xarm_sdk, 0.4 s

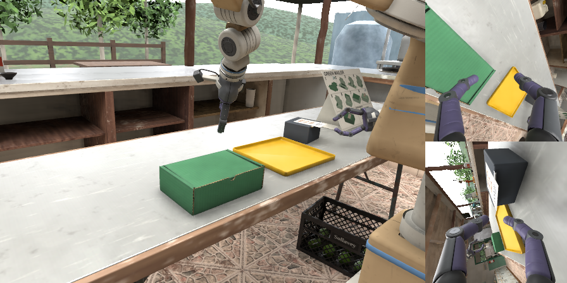R 474 -434 892, 72 65 -26, -29 -5 -96, 26, tips 0 -21 146, 0 21 147. L 491 143 990, 50 -27 -83, 62 -56 55, 66, tips 0 42 147, 0 -41 147. Base. Camera -102 648 1183, 74 -59 -32, -62 -79 4
right.set_servo_cartesian([473.7, -434.4, 892.2, -105.0, 8.6, -50.2])
right.set_gripper_position(173)
right.move_thumb(0.0, -21.1, 145.9)
right.move_index(0.0, 21.2, 146.6)
left.set_servo_cartesian([490.8, 143.1, 989.5, 146.2, -6.6, 52.1])
left.set_gripper_position(447)
left.move_thumb(0.0, 41.9, 146.6)
left.move_index(0.0, -41.1, 146.8)
base.move(0.0, 0.0, 0.0)

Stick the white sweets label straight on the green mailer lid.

right.set_servo_cartesian([485.6, -431.7, 886.4, -104.9, 8.6, -50.2])
right.set_gripper_position(176)
right.move_thumb(0.0, -22.0, 145.9)
right.move_index(0.0, 21.3, 146.0)
left.set_servo_cartesian([490.7, 143.2, 989.6, 146.4, -6.7, 52.1])
left.set_gripper_position(450)
left.move_thumb(0.0, 41.7, 146.5)
left.move_index(0.0, -41.3, 146.8)
base.move(0.1, -0.1, 0.0)
